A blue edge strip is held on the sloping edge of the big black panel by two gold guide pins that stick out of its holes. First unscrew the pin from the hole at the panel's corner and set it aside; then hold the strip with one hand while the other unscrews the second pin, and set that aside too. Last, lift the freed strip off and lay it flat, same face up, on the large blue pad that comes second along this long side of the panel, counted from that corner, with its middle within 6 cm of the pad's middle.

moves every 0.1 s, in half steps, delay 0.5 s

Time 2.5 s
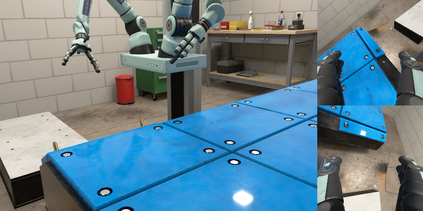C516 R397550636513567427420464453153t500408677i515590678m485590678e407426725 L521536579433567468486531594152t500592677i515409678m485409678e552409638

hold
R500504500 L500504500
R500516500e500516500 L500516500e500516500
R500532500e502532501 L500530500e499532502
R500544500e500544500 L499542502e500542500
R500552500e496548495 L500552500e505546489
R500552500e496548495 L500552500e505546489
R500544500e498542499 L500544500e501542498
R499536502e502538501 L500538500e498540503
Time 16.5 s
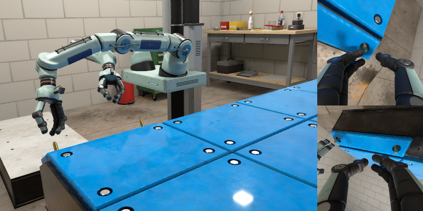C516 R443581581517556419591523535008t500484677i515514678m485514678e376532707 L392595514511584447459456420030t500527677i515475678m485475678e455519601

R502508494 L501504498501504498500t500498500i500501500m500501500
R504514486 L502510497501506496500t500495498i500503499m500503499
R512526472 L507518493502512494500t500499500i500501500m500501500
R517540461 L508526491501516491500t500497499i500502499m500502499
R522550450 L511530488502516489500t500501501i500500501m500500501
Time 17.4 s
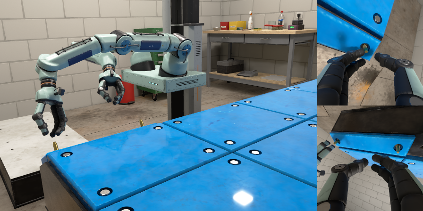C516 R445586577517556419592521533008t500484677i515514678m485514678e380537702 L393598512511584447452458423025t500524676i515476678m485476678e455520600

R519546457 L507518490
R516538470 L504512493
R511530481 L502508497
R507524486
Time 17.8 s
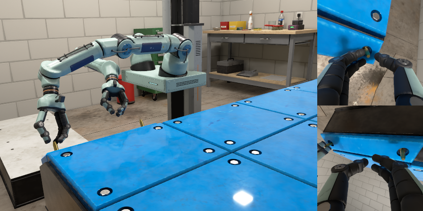C516 R450598564516556419592521533008t500484677i515514678m485514678e389546692 L395605510511584448442463428022t500522677i515478678m485478678e456526599

R508522488
R507518490
R507516490
R507518490i500504502
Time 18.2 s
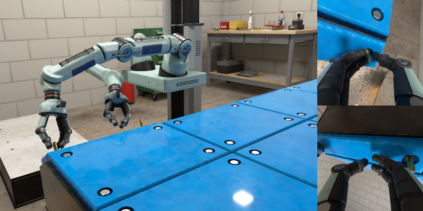C516 R454607556516556419592521533008t500484677i515514678m485514678e396551686 L397609508511584447441463428020t500522677i515479678m485479678e456529598

R508518491i500508504
R506518492i500513506
R506518492i500516508 Lt500498500i500502500m500502500
Ri500520509 Lt500495500i500505500m500505500
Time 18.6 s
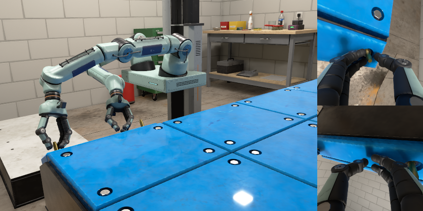C516 R455611554516555418592521532006t500484677i515510675m485514678e398554684 L396609508511584447441463428020t500522677i515479678m485479678e456529598

Ri500523510 Lt500495500i500505500m500505500
Ri500526511 L498502499t500495500i500506500m500506500
Ri500529512 Lt500495500i500506500m500506500
Ri500531512 L500502500t500495500i500506500m500506500
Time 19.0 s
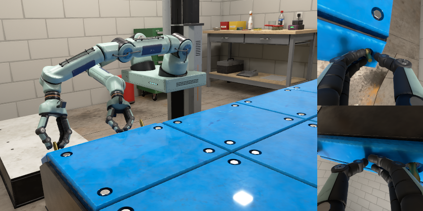C516 R456612553516556418592521533002t500484677i515503672m485514678e399554683 L396609508511584447441463428020t500522677i515479678m485479678e456529598

Ri500533512 Lt500499500i500501500m500506500
Ri500535512 Lt500499499i500502499m500503499
Ri500537512 Lt500495498i500504498
Ri500539512 Lt500494497i500505498
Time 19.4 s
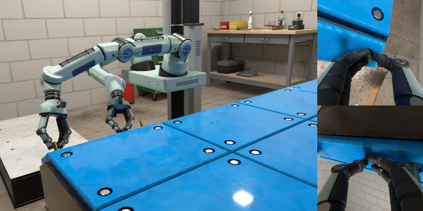C516 R456612553516556419592521533002t500484677i515503672m485514678e399554683 L396609508511584447441463428008t500516677i515485678m485485678e456529598

Ri500541511 Lt500495498i500504499
Ri500542511
Ri500543511
Ri500544510
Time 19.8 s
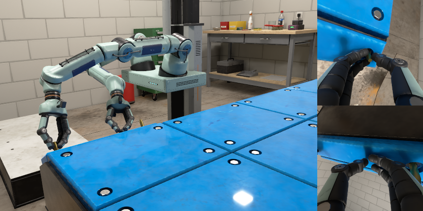C516 R455611553516556419592522532004t500484677i515505674m485514678e399553683 L396609508511584447441463428003t500514677i515488678m485490678e456529598

Ri500545510
R513522492i500546510 Lt500493498i500505498m500503499
Ri500546510 L502502501t500486494i500510495m500509496
Ri500547510 L502502501502498501500t500478489i500516492m500515493
L502504501499482512500t500473485i500520490m500519490
Ri500548509 L502504501497462522500t500470483i500519490m500520489
Ri500549509 L502502504495444533500i500516492m500519490
Ri500549509 L502502504492434540500t500472484m500514493
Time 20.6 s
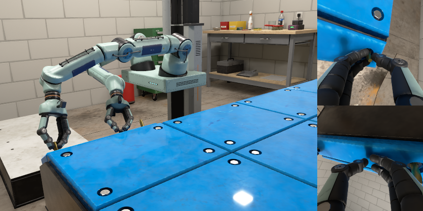C516 R454611553515556418592522532005t500484677i515508675m485514678e399553684 L396609508511584447441463428002t500514677i515489678m485491678e456528598

Ri500549509 L501502506492428545500e493482510
Ri500549509 L501504506492424548500e485484519
L501504506493420550500e481488521
Ri500550509 L499504504491418552500e484490523
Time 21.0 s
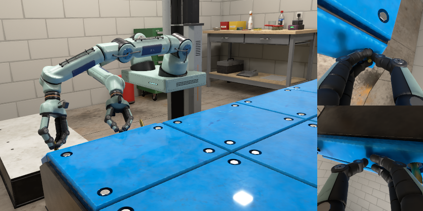C516 R454611553515556418592522532006t500484677i515509675m485514678e399553684 L397609508512584447466454418000t500512676i515497674m485497674e456529598

L499506504491418552500e483494525
R519526493 L498506503490422551500
L495506504491424549500
L493504503491426549500
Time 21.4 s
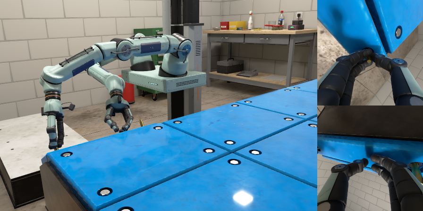C516 R454611553515556418592522532006t500484677i515510675m485514678e399553683 L397608508512584447530446421000t500511675i515498674m485496675e454528601

Ri500550508 L493504503491426549500
L492504502489426548500
R516526494i500551508 L490504501489426548500
L488502499489426548500
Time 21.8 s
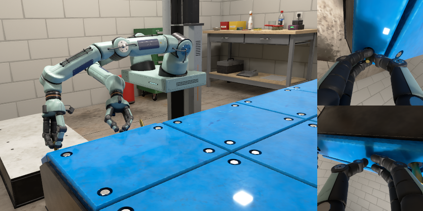C516 R454611553515556418592522532006t500484677i515510675m485514678e399553683 L398608508513584448583462460000t500510675i515498673m485496676e451528604

L488502497489426548500
R519528493i500548508 L491500496488428550500
L490500493488428550500
L491498492488426550500
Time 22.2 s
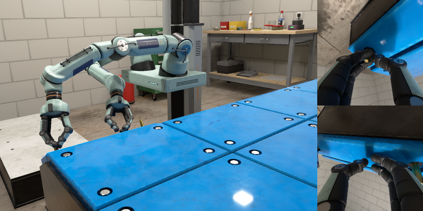C516 R454611553515556418592522532007t500484677i515512675m485514678e399553683 L399609509513584448599494514000t500509674i515499673m485498675e450528605

R516528494i500547509 L491496492488426550500
Ri500547509 L492496490489426548500
Ri500546509 L493494488489426548500
Ri500545509 L497494486488426550500
